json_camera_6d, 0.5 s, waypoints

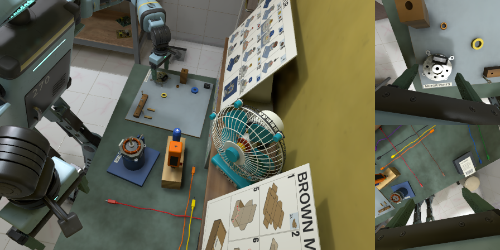R -238 169 495, -9 59 80, -45 69 -56, 110. L -131 -257 1269, -9 59 81, -54 65 -53, 86. Base. Camera 943, 9 -59 -81
{"right": {"position": [-0.238, 0.169, 0.495], "rotation": [0.887, 0.414, -0.203, -0.452, 0.694, -0.561], "gripper": 0.110}, "left": {"position": [-0.131, -0.257, 1.269], "rotation": [0.836, 0.482, -0.262, -0.542, 0.651, -0.532], "gripper": 0.086}, "base": [0.000, 0.000, 0.000]}

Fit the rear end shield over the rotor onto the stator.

{"right": {"position": [-0.238, 0.169, 0.495], "rotation": [0.887, 0.414, -0.203, -0.452, 0.694, -0.561], "gripper": 0.110}, "left": {"position": [-0.134, -0.238, 1.295], "rotation": [0.840, 0.478, -0.255, -0.535, 0.655, -0.534], "gripper": 0.086}, "base": [0.000, 0.000, 0.000]}
